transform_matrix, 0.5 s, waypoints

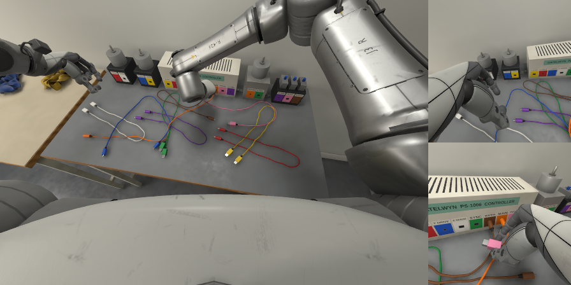R 624 66 900, 31 30 -90, 69 -73 0, 6, tips 16 33 134, 19 62 135, 7 49 68, -12 47 60. L 530 397 1047, 9 -33 -94, -96 -26 0, 13, tips 16 -30 122, 18 -72 123, 7 -47 80, -11 -43 71. Base. Head 0 62. Camera 120 3 1391, 47 0 -88, 0 -100 0
right matrix: 0.657 0.685 0.313 0.624 0.617 -0.728 0.298 0.066 0.432 -0.002 -0.902 0.900; gripper: 0.006; thumb: 0.016 0.033 0.134; index: 0.019 0.062 0.135; middle: 0.007 0.049 0.068; ring: -0.012 0.047 0.060
left matrix: 0.247 -0.965 0.089 0.530 -0.906 -0.262 -0.332 0.397 0.344 0.001 -0.939 1.047; gripper: 0.013; thumb: 0.016 -0.030 0.122; index: 0.018 -0.072 0.123; middle: 0.007 -0.047 0.080; ring: -0.011 -0.043 0.071
base: 0.000 0.000 0.000
head: -0.001 1.081

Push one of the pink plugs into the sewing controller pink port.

right matrix: 0.897 0.092 0.432 0.622 0.081 -0.996 0.043 -0.006 0.434 -0.003 -0.901 0.920; gripper: 0.000; thumb: 0.017 0.064 0.122; index: 0.023 0.033 0.120
left matrix: 0.247 -0.965 0.090 0.529 -0.906 -0.262 -0.332 0.397 0.343 0.001 -0.939 1.047; gripper: 0.014; index: 0.017 -0.072 0.123
